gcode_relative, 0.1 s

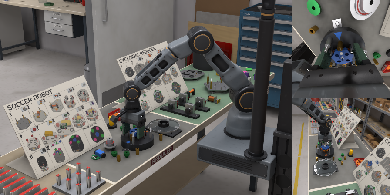R 432 283 61, -1 -1 -100, 100 -6 0, 65. Base. Camera -544 1677 899, 51 -78 -37, -84 -54 -2

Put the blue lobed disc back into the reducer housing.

G91 G1 X0.0 Y0.0 Z0.0 A0.0 B0.0 C0.0 S76.1
